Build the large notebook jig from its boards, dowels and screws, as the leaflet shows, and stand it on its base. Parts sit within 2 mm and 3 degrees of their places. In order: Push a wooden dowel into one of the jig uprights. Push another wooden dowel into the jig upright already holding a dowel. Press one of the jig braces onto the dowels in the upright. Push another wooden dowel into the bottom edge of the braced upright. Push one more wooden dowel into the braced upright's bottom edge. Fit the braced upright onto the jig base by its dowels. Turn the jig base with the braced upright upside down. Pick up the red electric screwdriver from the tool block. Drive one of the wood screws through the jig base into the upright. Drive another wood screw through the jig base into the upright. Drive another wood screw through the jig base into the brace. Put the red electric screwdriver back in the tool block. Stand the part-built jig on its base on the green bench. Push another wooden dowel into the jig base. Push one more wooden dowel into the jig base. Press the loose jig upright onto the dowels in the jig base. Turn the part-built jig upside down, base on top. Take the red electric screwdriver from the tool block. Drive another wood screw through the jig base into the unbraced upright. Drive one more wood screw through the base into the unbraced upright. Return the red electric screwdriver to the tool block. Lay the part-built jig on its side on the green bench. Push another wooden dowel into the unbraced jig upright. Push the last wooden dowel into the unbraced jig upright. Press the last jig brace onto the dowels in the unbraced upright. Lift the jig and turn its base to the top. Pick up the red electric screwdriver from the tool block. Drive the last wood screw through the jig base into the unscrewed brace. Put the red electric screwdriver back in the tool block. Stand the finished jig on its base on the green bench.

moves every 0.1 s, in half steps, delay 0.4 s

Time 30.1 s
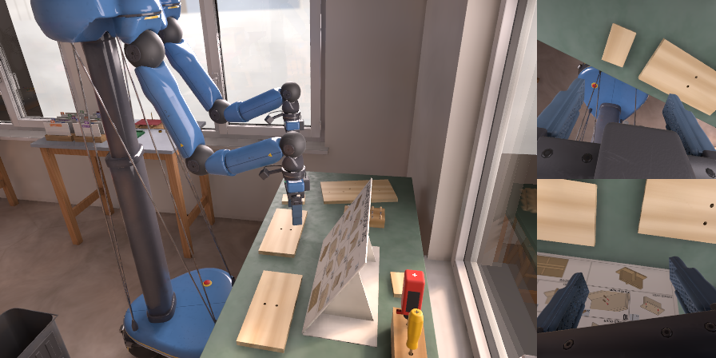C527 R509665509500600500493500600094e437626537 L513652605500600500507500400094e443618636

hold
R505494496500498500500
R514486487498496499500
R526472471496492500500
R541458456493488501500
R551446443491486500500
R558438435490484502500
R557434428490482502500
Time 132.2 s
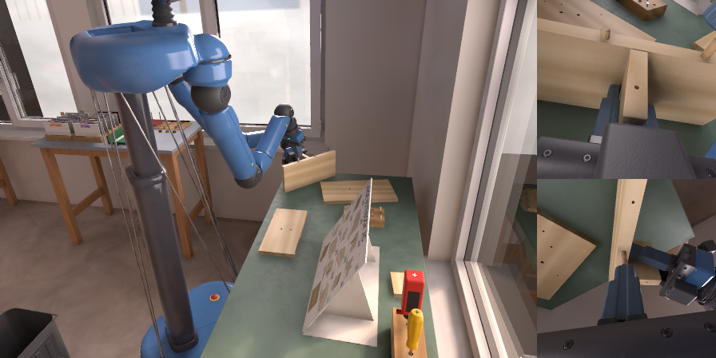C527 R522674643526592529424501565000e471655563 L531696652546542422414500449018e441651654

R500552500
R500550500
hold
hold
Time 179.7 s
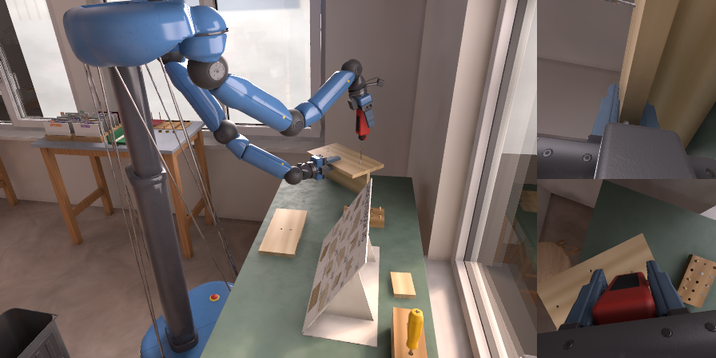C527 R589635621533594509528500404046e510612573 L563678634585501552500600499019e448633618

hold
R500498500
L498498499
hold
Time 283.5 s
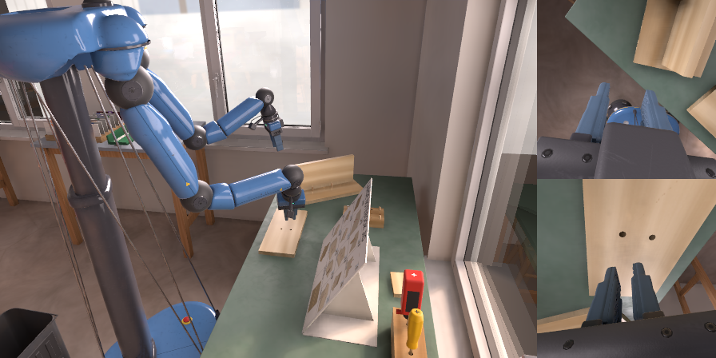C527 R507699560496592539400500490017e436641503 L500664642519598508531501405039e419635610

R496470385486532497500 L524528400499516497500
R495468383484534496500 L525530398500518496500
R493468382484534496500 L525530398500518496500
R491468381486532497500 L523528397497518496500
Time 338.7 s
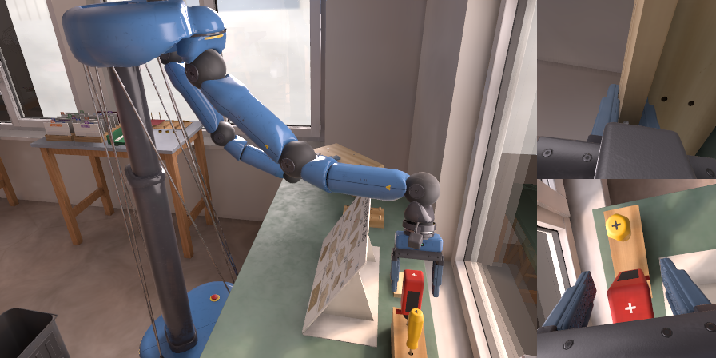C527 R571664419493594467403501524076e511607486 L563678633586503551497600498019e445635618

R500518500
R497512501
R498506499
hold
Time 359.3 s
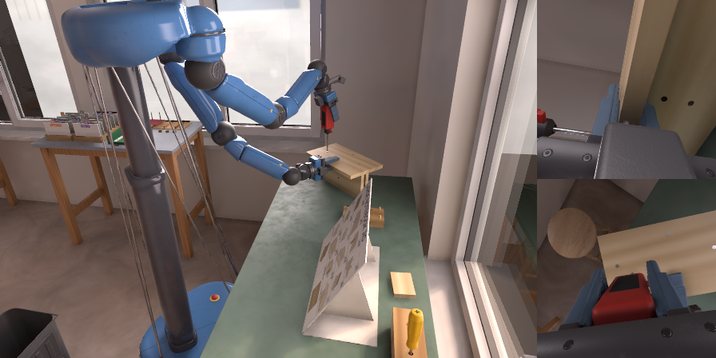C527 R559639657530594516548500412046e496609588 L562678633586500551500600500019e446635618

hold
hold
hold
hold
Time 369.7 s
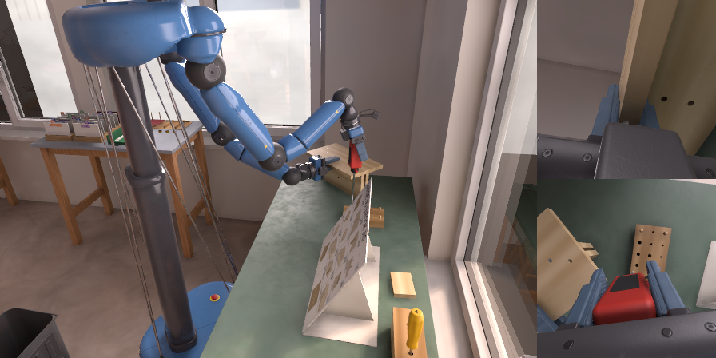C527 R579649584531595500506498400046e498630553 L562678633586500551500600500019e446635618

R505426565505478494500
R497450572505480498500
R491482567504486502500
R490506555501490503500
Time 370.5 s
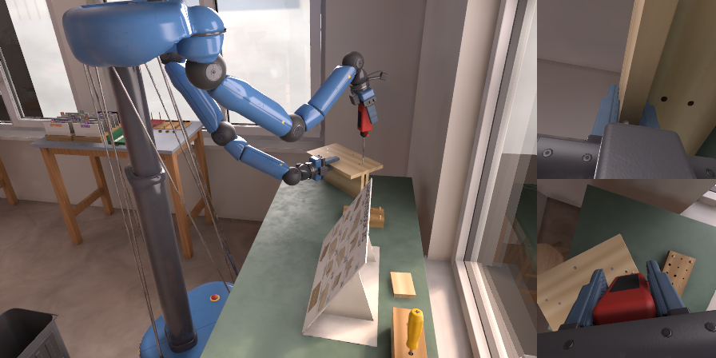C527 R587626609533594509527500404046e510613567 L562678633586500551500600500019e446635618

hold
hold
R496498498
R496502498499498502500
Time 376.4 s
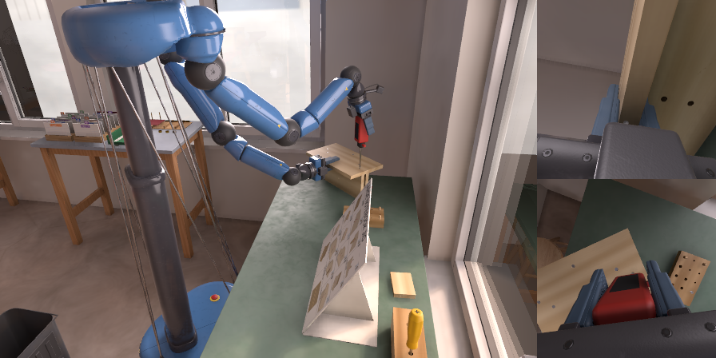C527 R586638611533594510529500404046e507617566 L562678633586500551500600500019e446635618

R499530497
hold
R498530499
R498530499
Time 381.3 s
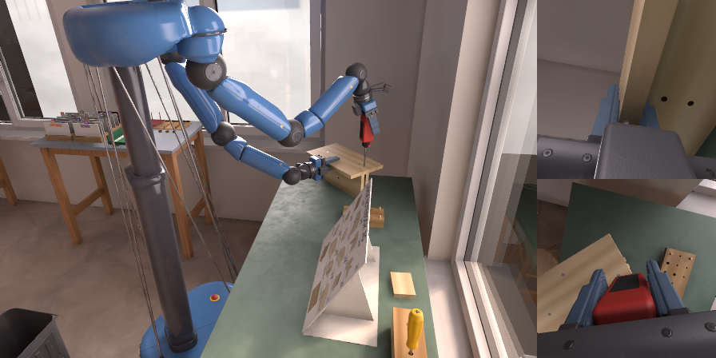C527 R591635596532595505512501401046e510618559 L562678633586502552499600499019e444636618

R513508381499538502500 L495464522474466525500
R511508382497538501500 L488468510467474530500
R508508383497538501500 L484470496459482531500
R502504382498536499500 L480474486458484530500
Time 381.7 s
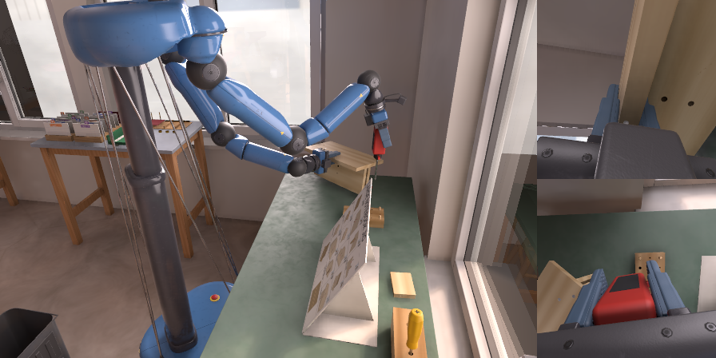C527 R597638570531595497484502401046e512620549 L562672638572517567487599488019e447634617

R498502380498536499500 L481478479457484527500
R496502381498538499500 L486486479455482526500
R493502382500538500500 L489492481453476526500
R488504384500538500500 L491504487454472524500
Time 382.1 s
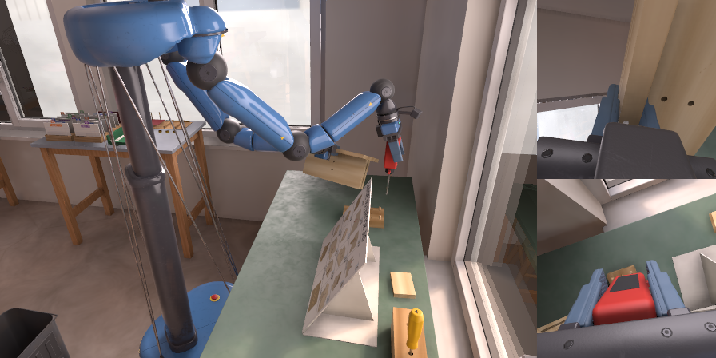C527 R600641544528595487456500410046e513621539 L560668639549556567466583455019e454630617

R482502385500538500500 L491518491453470521500
R476500384500536500500 L487532498454472519500
R473500385500536500500 L486540502456476516500
R468500387502536501500 L484540501463482510500
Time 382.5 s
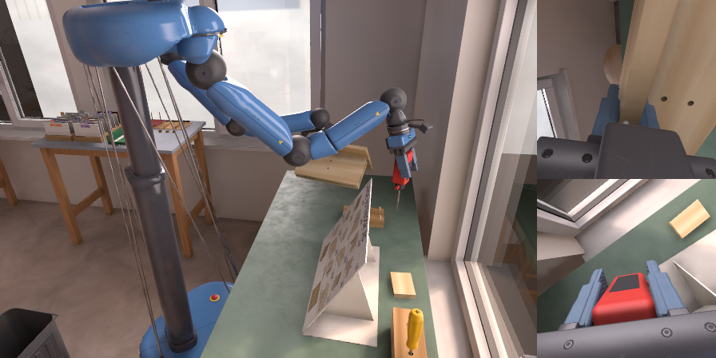C527 R600642517523595479432500427046e514621529 L557667634524586546461551424019e466621619

R466498386502536501500 L488534501474488507500
R466500386500536500500 L491526500484494505500
R463500387500536500500 L496514500
R462502389501536503500 L496504500
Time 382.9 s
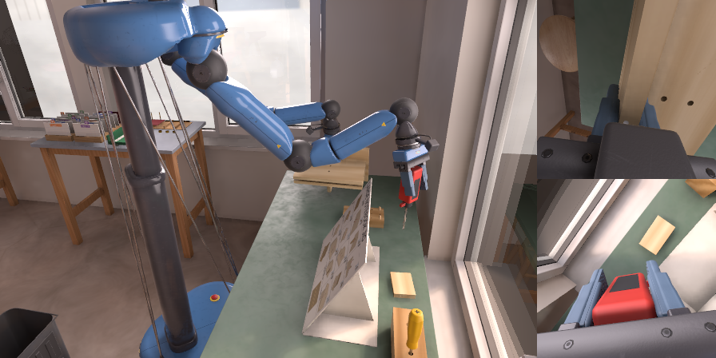C527 R595644492516595474414500449046e514620518 L555677633505599516473517405019e472615626

R461502388499536502500 L496500500
R460500390497536501500 L496500498
R460502390497536501500
R460502390496536500500
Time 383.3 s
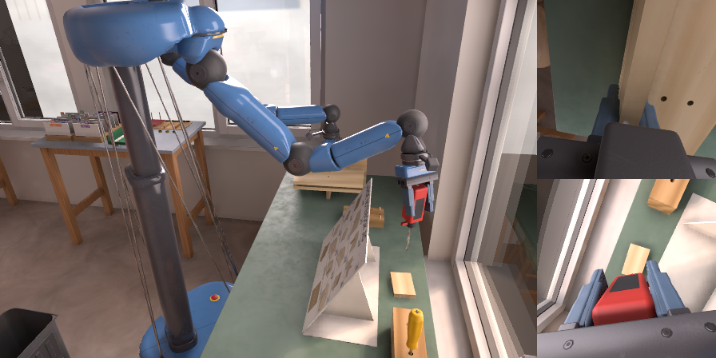C527 R588645466507596471403500475046e514616507 L554683633501600507476507403019e474613628

R460504394496534500500 L496500498
R461506408496530498500
R467508427496524498500
R478508455496516498500
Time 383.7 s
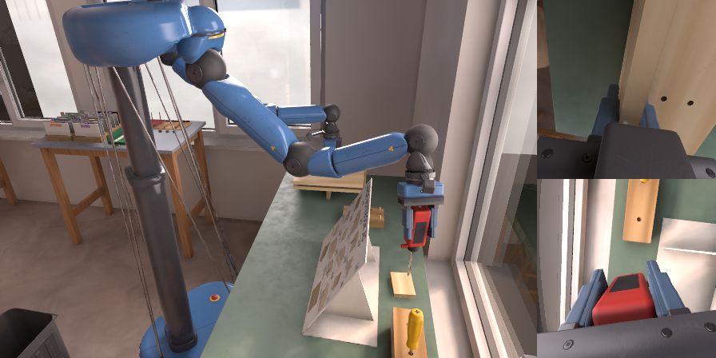C527 R580646441498595469400498503046e514611495 L554683633502600506476506403019e474613628

R489504478498508499500
R496502494
R500498500
R499496502500500500500
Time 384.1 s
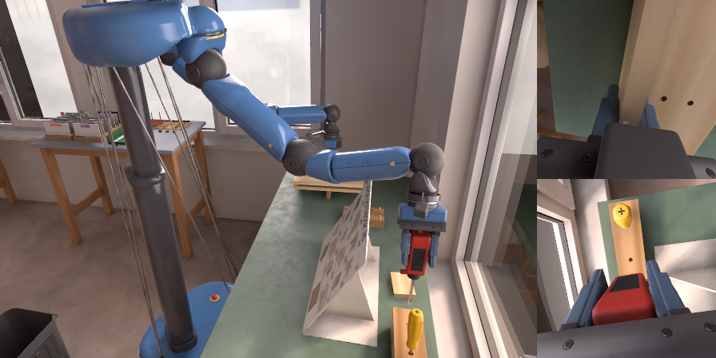C527 R573649422491594468403499524046e513605487 L554683633502600507476507403019e474613628

hold
hold
R499502497
R498506495
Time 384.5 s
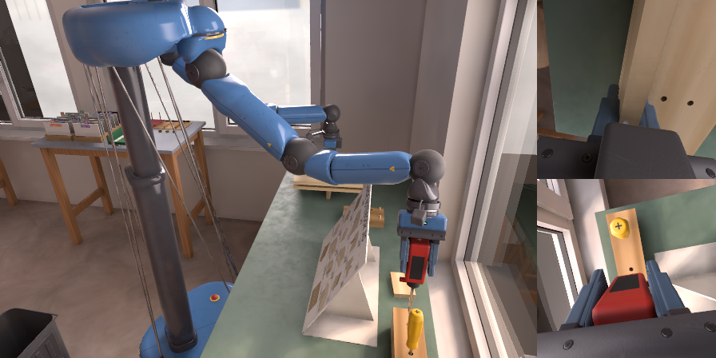C527 R572649421491594467404500526046e513605486 L554683633501600506476506403019e474613628

R497512492501498498500
R496518491499496497500
R496522494
R497522496
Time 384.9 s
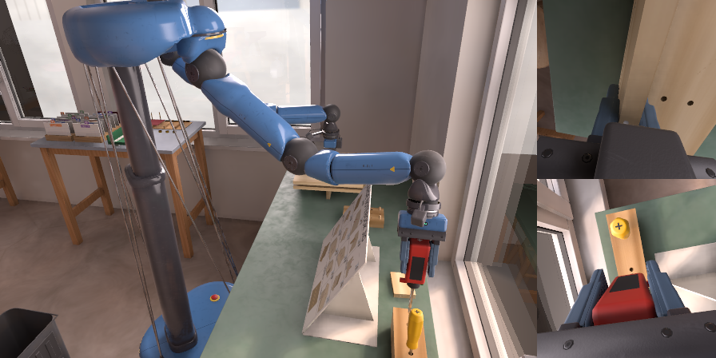C527 R572650420491594467404499526046e513605486 L554683633502600506476506403019e474613628

R498520499
R497522501
R497528501
R500532500
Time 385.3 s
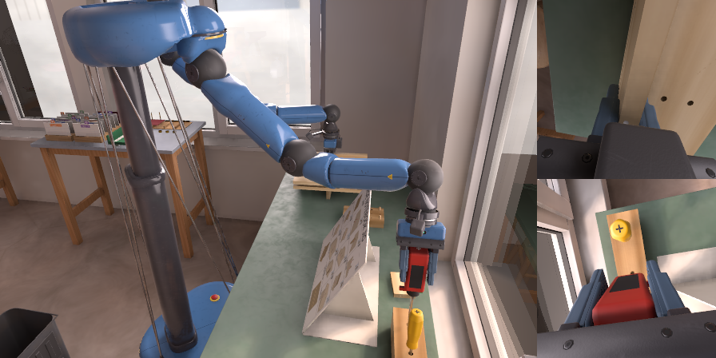C527 R572656419492594467403500525046e512606486 L554683633502600506476507403019e474613628

R500538500
R498540499
R497536501
R498528499
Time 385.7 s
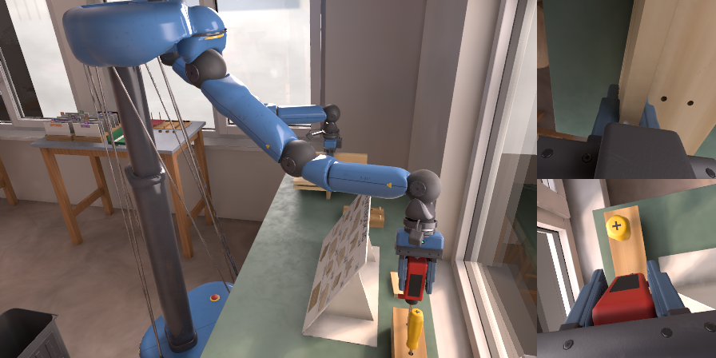C527 R572663419492594467403500525046e512606486 L554683633502600506476506403019e474613628

R498518499
R498508499
hold
hold
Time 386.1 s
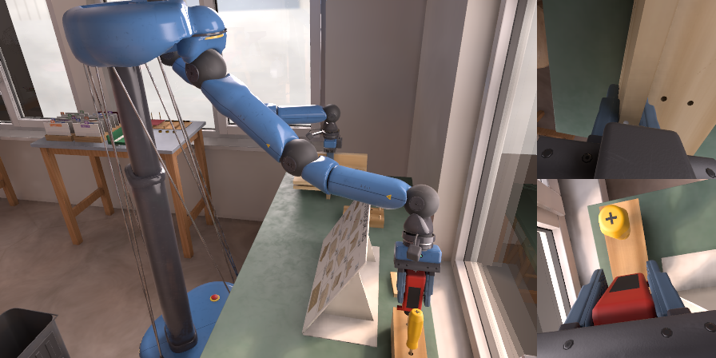C527 R572671419492594467403500525046e512605485 L554683633501600506476506403019e474613628

R498498499500500500526
hold
hold
hold
hold
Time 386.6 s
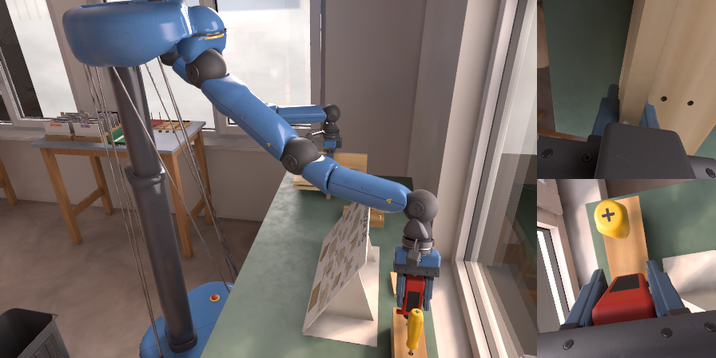C527 R572673419492594467403501525046e513604485 L554683633502600506476506403019e474613628

hold
hold
hold
L498492499501500498500
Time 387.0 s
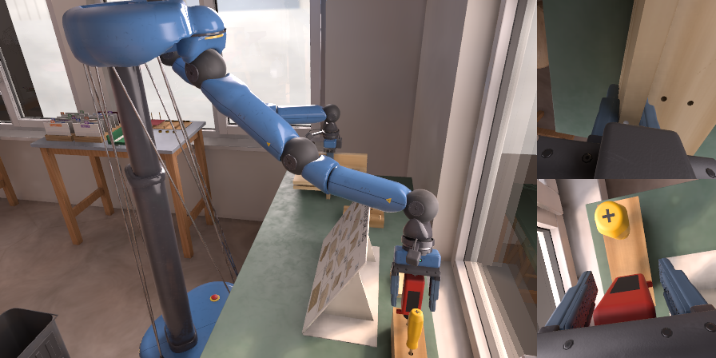C527 R571673419492594467403501525072e513604485 L554683633502600506476506403019e474613628

hold
hold
hold
L498492499501500498500
hold
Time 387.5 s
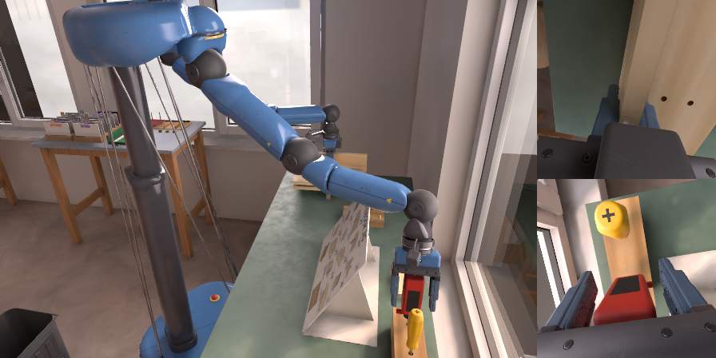C527 R572673419492594467403500525072e513604485 L554683633502600507476507403019e473614628

hold
hold
L499500502499500502517
hold
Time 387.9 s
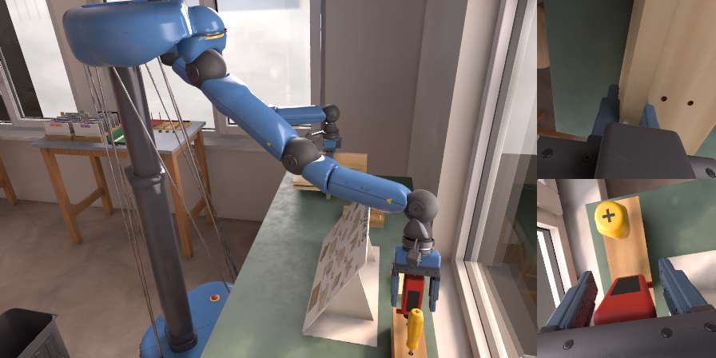C527 R572673419492594467403500525072e513604485 L554683633503600507476508403019e473614628

hold
L496498498
hold
hold
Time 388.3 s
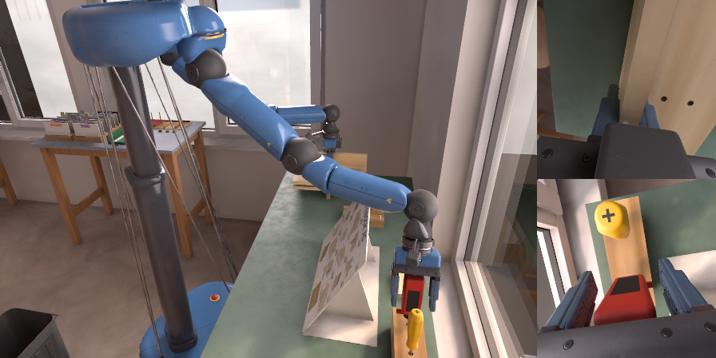C527 R571673419492594467403501525072e513604485 L554683633502600506476507403026e474613628

hold
hold
R499488502 L498496499
R499472502 L498486499499500502500
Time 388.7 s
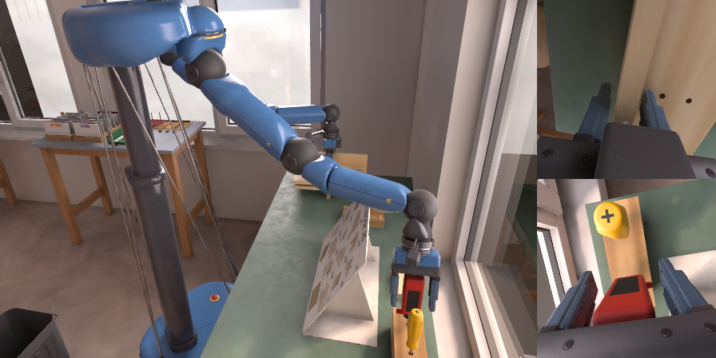C527 R571673419492594467403501525072e513604485 L554683633502600507476507403036e474614628

R499450502 L499468497
R499432502 L499450497499500502500
R502422505 L497440496
R503420513500504500460 L497442496
R507432535500514500460 L497458496
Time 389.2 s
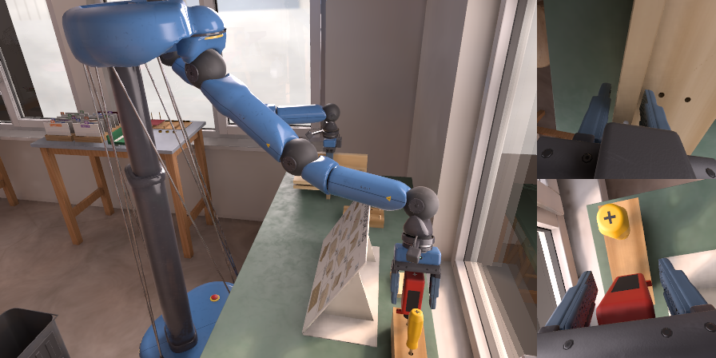C527 R571669419492594467403501525072e512606486 L554680633501600506476506403036e474614628

R512450560498524499460 L499474497
R519470586498532495500 L500488500
R522486606500536491460
R527502615504534484463
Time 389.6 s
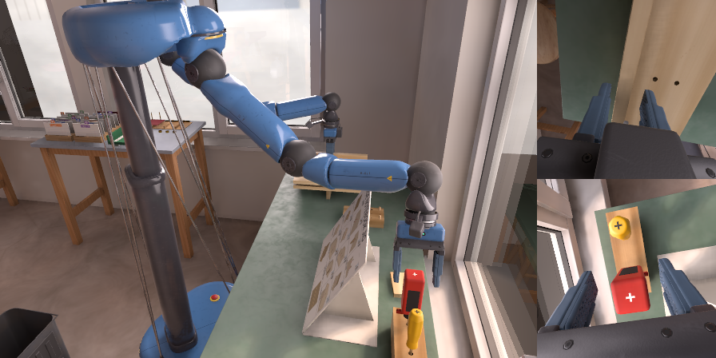C527 R572652421492594467404501527072e513606487 L554668632501600506476506403036e473614628

R529512616506528474500
R531522615511520465500
R534530614518514460500
R534530614525514464500
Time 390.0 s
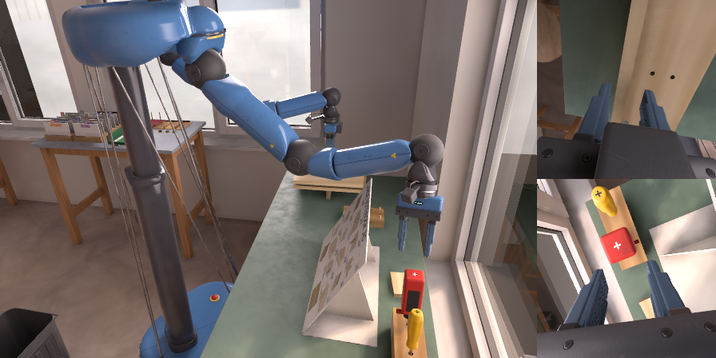C527 R576646441489594469413507550033e514612498 L554666632500600506476506403036e474614628

R533528616528520472500
R529520618527532487500
R525514618525542499500
R521510618521552508500
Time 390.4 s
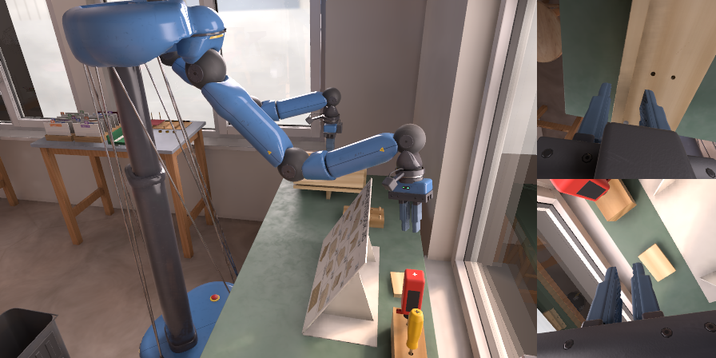C527 R583651467511597479426522563017e507623508 L554666632501600506476506403036e474614628

R512510616515556514500
R508514616511558514500
R505522613506556510500
R503536609503550504500
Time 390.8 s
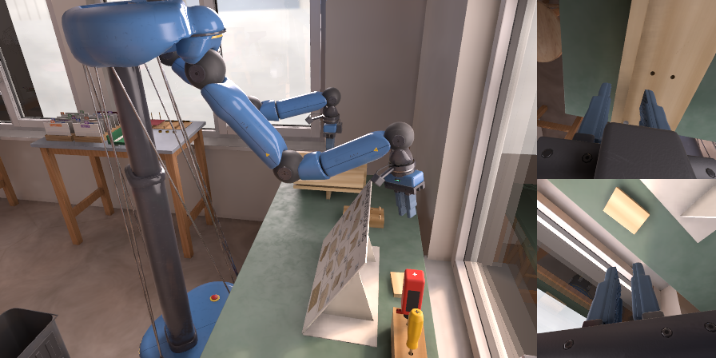C527 R589655493515599494448513584017e508624517 L554666632501600506476506403036e474614628

R501548604502544496500
R497560597499536488500
R497568590498528481500
R498576584499522475500
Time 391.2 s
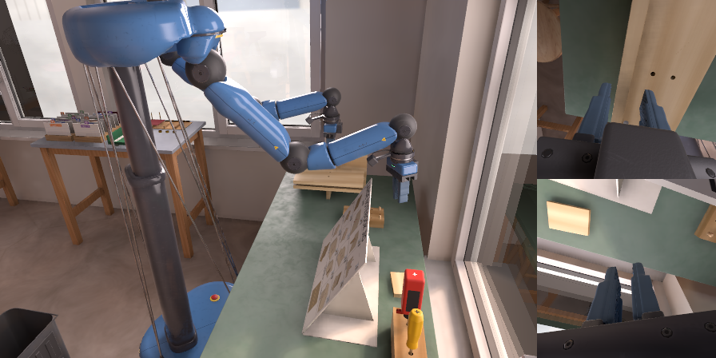C527 R591660519504600496487504599017e511623528 L554666632501600506476506403036e474614628

R498578580499516470500
R496576570500512469500
R496570561500508469500
R498550544498504477500
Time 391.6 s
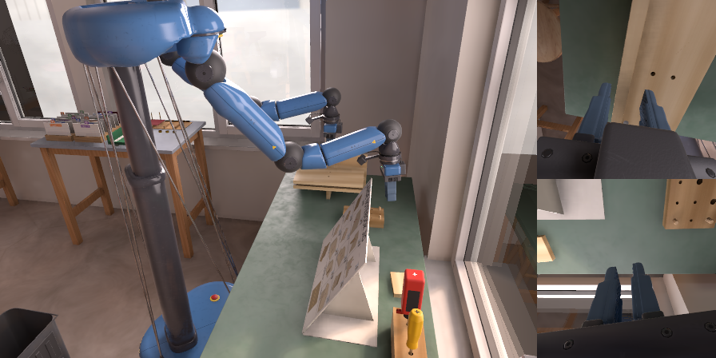C527 R590674540513599494513505599017e503629537 L554666632500600506476506403036e474614628

R498532526501502485500
R500516513
hold
hold
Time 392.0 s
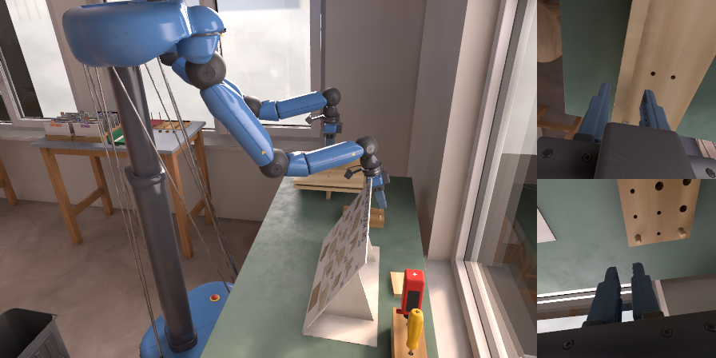C527 R589690555533594491522501597017e492635541 L554666632501600506476506403036e474614628

R499498497
hold
R500504500498500499500
R501512498
